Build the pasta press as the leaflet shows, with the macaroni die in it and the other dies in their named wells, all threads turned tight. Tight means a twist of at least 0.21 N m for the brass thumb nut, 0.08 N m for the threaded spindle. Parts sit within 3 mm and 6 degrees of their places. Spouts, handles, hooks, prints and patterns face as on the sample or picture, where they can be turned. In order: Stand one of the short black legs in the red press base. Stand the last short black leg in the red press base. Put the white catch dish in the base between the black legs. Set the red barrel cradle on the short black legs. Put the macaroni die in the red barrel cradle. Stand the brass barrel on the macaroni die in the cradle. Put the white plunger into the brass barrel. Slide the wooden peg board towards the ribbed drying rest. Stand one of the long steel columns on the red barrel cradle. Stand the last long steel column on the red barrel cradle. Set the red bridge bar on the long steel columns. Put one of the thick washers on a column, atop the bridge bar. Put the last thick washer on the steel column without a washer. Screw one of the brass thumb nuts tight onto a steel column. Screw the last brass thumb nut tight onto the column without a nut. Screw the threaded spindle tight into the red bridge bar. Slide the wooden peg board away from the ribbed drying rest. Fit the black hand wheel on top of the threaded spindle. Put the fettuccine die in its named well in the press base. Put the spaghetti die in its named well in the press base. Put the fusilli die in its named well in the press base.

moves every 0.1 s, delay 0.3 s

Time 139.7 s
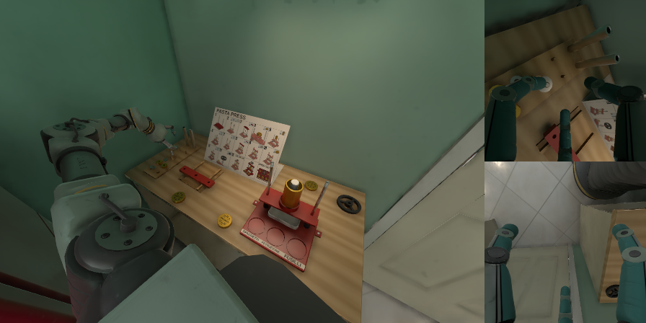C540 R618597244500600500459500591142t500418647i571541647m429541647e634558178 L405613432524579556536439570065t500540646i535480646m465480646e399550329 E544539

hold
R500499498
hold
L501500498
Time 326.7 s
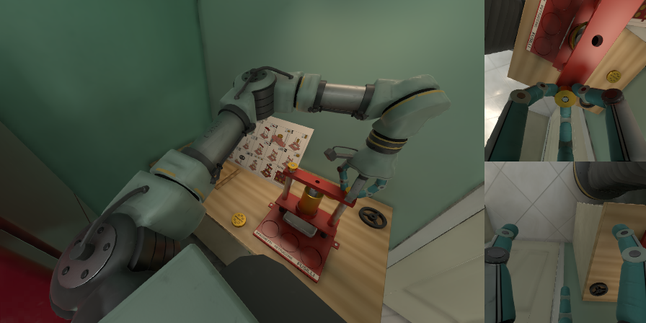C540 R618597244500600500459500591142t500418647i571541647m429541647e633557178 L574581318500600500477500597024t500519646i517489646m481490646e508525342 E544539

L499498500500548500500
L499498500500544500500
L499498500500543500500
L499498500500543500500
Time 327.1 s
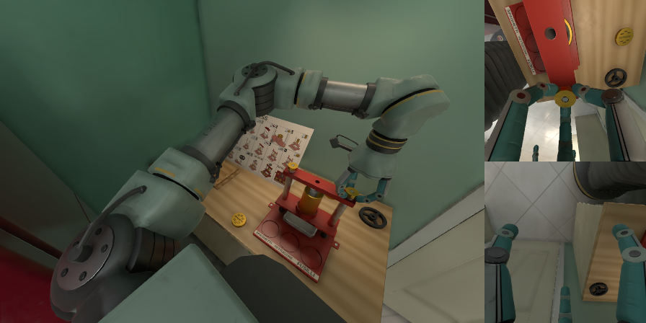C540 R618597244500600500459500591142t500418647i571541647m429541647e633557178 L574582318500600500543500590024t500519646i516489646m481490646e507523342 E544539

L499498500500543500500i479516485
L499498500500543499500
L499498500500543499500
L499498500500543499500
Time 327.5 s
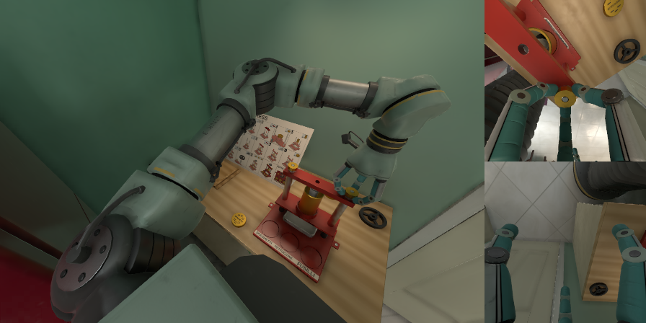C540 R618597244500600500459500591142t500418647i571541647m429541647e633557178 L574582318500600500579500561024t500519646i517489646m481490646e507521341 E544539

L499498499500543500500t500479488i475518482m528516481
L499498499501543500500t500482490i479516485m525514484
L499498499501543500500
L499498499500543500500i478517485
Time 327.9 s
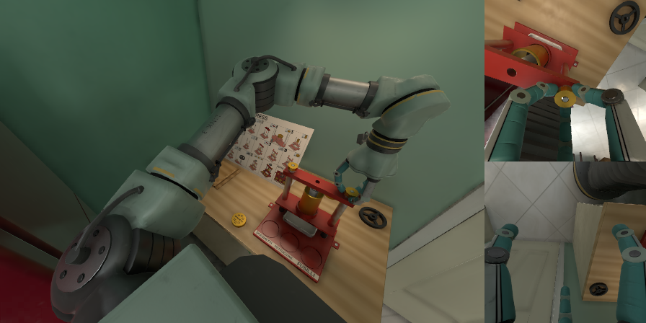C540 R618597244500600500459500591142t500418647i571541647m429541647e633557178 L574582318500600500598500518024t500519646i517489646m481489646e507520341 E544539

L499498499500543500500t500478488i474519481m529517480
L499498499500543500500t500481490i477517484m526515484
L499497499500543500500
L499497499500543500500t500478488i474519481m529517480
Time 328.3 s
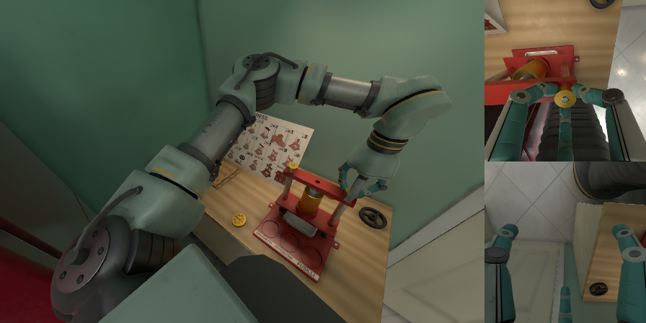C540 R618597244500600500459500591142t500418647i571541647m429541647e633557178 L574582318500600500596500472024t500519645i517489646m481490646e507518340 E544539

L499498499500543500500t500475486i471521477m532519477
L499498499500543500500t500473483i468523473m535520473
L498497499500543500500i469523473
L498497498500543500500i470524474
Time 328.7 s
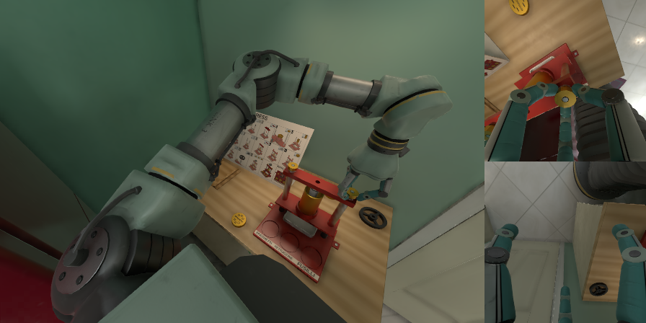C540 R618597244500600500459500591142t500418647i571541647m429541647e633557178 L574582318500600500573500431024t500519645i516489646m481490646e507517339 E544539

L498497498500543500500i471524474m536518473
L498497498500543500500
L497497498500543500500i472526474m537517472
L497497499500542500500
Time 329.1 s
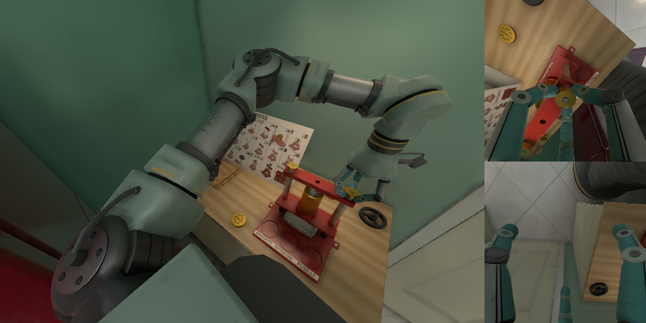C540 R618597244500600500459500591142t500418647i571541647m429541647e633557178 L574582318500600500534500406024t500519645i515488645m480492646e507516339 E544539

L497497499500535500500i474528474m539515472
L497497499500527500500
L498499500500496500500i476530474m540512472
hold
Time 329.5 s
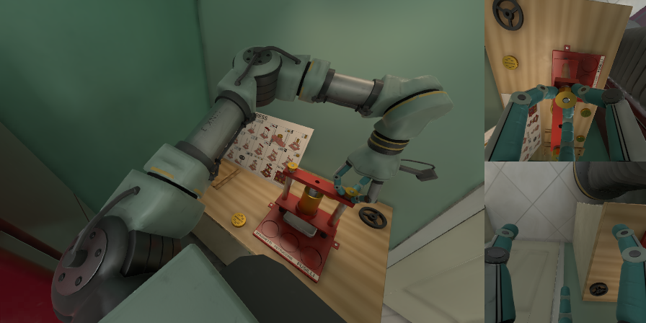C540 R617597244500600500459500591142t500418647i571541647m429541647e633557178 L574582317500600500489500401024t500519645i513486645m478494646e507516338 E544539

Lt499473484m542510472
hold
Lt499474484i472518477
L498498501t499480489i477513485m530514481
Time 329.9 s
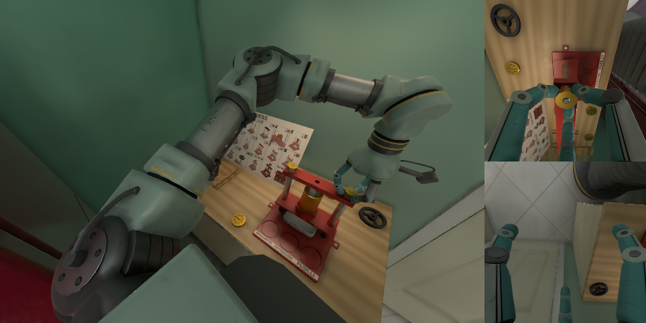C540 R617597244500600500459500591142t500418647i571541647m429541647e633557178 L575582317500600500486500401023t500519645i515492645m478494646e507515338 E544539

Lt500493497i491505496m512504495
Lt500501500i501500500m499500500
Lt500502500i502499500m499499500
Lt500503500i503499500m498498500
Lt500503500i503498500m498497500
Lt500508500i507492501m496494500
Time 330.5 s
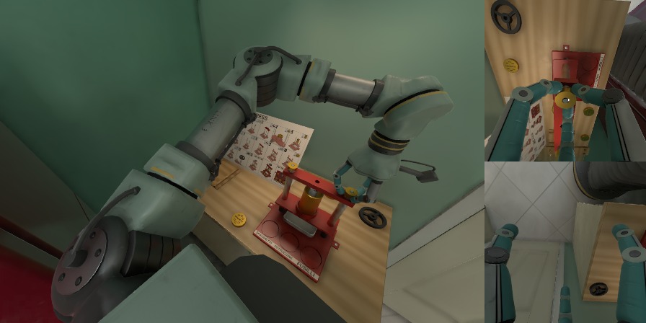C540 R618597244500600500459500591142t500418647i571541647m429541647e633557179 L575582318500600500489500401025t500520645i518497644m477493646e507515338 E544539

Lt500509501i506491502
Lt500506501i505492502m498496500
Li502495501m499497500
L498497499
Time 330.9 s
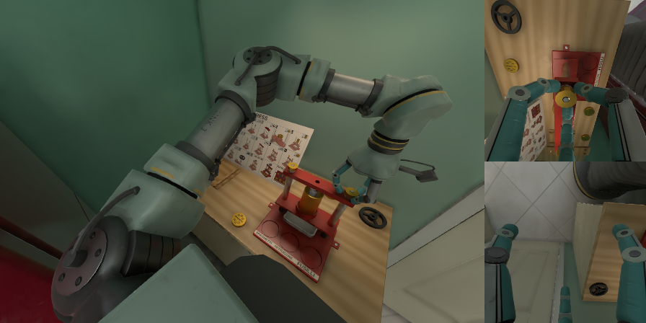C540 R618597244500600500459500591142t500418647i571541647m429541647e633557178 L574582318500600500489500401034t500524645i522494645m475489646e507515338 E544539

L497484500i501498500
L493470503500499500500
L477464515500491499500
L458468527500482499500
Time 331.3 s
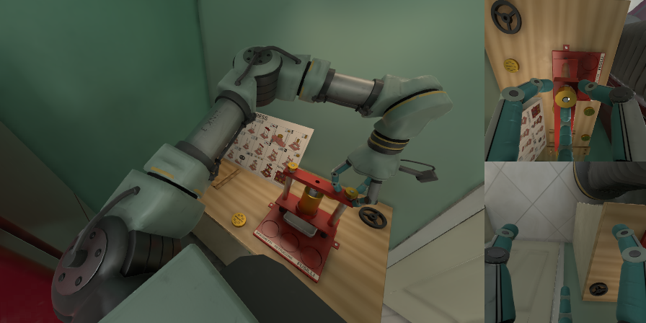C540 R618597244500600500459500591142t500418647i571541647m429541647e633557178 L574582318500600500489500401045t500531646i526486646m473485646e507515338 E544539

L441476538500474500500
L432482545500471500500
L428486547500470500500
L427488548500470500500
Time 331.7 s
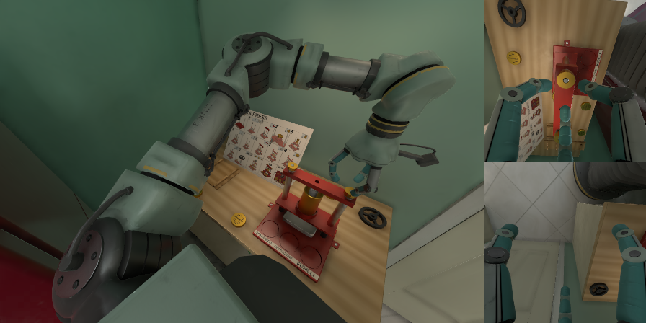C540 R617598244500600500459500591142t500418647i571541647m429541647e633557179 L569573321500600501496501400046t500531646i527485646m473484646e500510340 E544539

L427490547500470500500
L426491548500471500500
L426493548499469500500
L426495548500467501500
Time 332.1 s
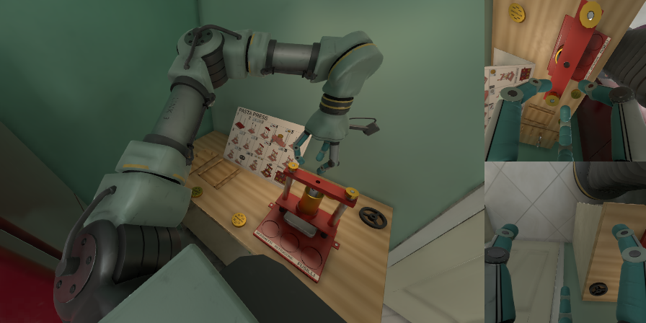C540 R618597244500600500459500591142t500418647i571541647m429541647e633557178 L548568336501600501528500404046t500531646i527485646m473484646e478509346 E544539

L426497548500466501500
L427498548500467501500
L427498548500467500500
L427499547500468500500
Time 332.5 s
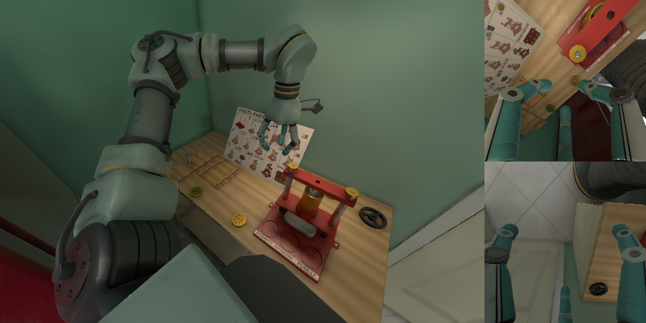C540 R618597244500600500459500591142t500418647i571541647m429541647e633557178 L525565351501600500558500419046t500531646i527485646m473484646e454512348 E544539

L427499547500468500500
L427501548500468501500
L427505548500468501500
L428512547500467501500e472527495
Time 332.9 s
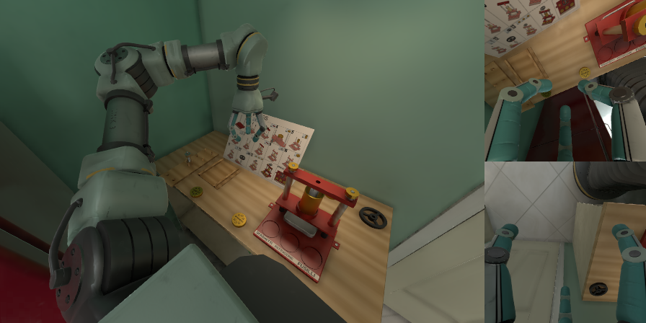C540 R618597244500600500459500591142t500418647i571541647m429541647e633557178 L502565367501600500584499445046t500531646i527485646m473484646e435517346 E544539

L430521545500467501500e476532497
L433530544500467501500
L436540542501468501500
L439547540501468501500
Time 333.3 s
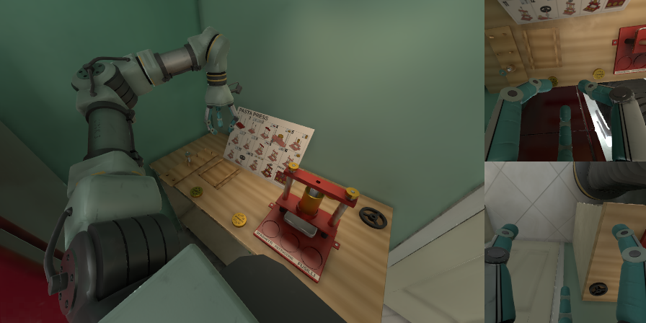C540 R618597244500600500459500591142t500418647i571541647m429541647e634557178 L479567383501600500597499478046t500531646i527485646m473484646e423524343 E544539

L441551538501468501500
L443552537501468501500
L443553536501469501500
L444553536501469501500
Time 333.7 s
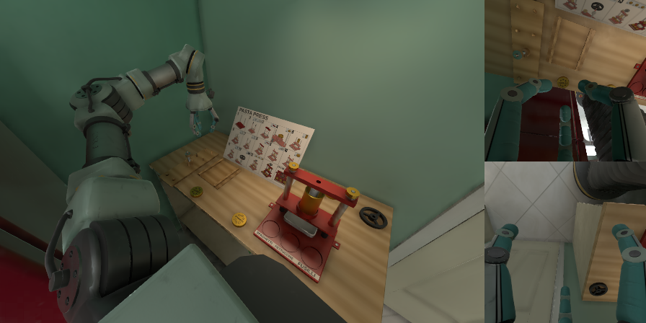C540 R618597244500600500459500591142t500418647i571541647m429541647e634557178 L459578397501600499599499514046t500531646i527485646m473484646e417534342 E544539

L446552534501470500500
L452550531501473500500
L466547521501481500500
L481541512
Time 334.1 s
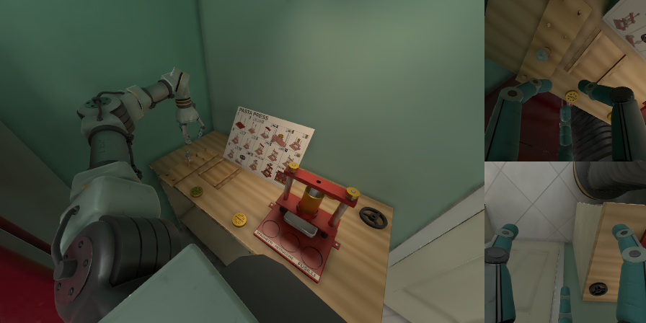C540 R618597244500600500459500591142t500418647i571541647m429541647e634557178 L441596409500600499588500547046t500531646i527485646m473484646e416541343 E544539

L492528504
hold
L499504499501499500500
hold
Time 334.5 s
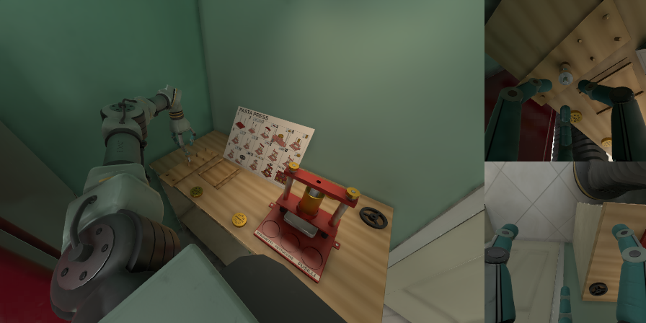C540 R618597244500600500459500591142t500418647i571541647m429541647e634557178 L429612417501600499575500566046t500531646i527485646m473484646e423546347 E544539

hold
hold
hold
hold
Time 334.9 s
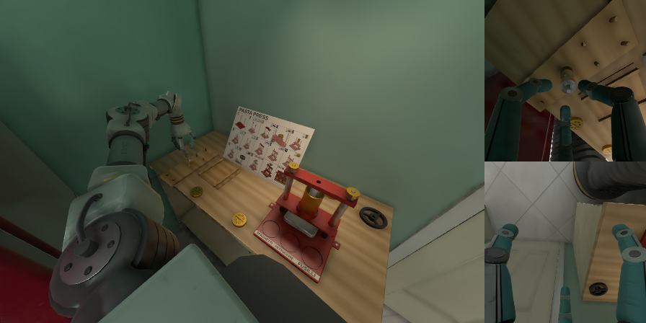C540 R618597244500600500459500591142t500418647i571541647m429541647e634557178 L428616418501600500574500568046t500531646i527485646m473484646e423548347 E544539

L501498498
L502497497
hold
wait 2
L501498498i499500500
